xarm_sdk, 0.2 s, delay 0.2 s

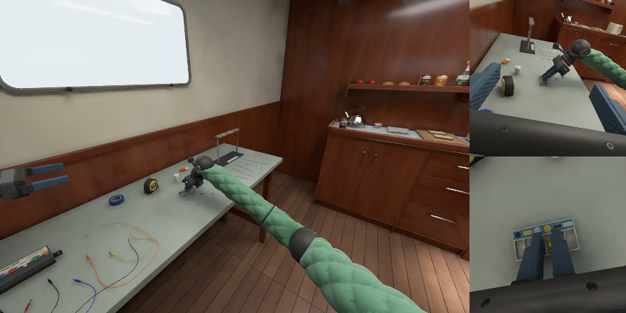R 976 91 867, 43 43 -79, 70 -71 0, 11. L 752 453 1108, 59 -80 -7, -80 -59 0, 110. Camera 154 -10 1394, 90 -16 -40, -17 -99 1
right.set_servo_cartesian([975.7, 90.8, 867.4, -179.8, -37.8, 44.5])
right.set_gripper_position(85)
left.set_servo_cartesian([752.3, 452.9, 1108.1, -177.1, -86.0, -56.4])
left.set_gripper_position(850)

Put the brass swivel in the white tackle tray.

right.set_servo_cartesian([964.9, 78.8, 918.5, -179.8, -37.8, 44.6])
right.set_gripper_position(375)
left.set_servo_cartesian([752.2, 453.0, 1108.2, -177.6, -86.0, -56.0])
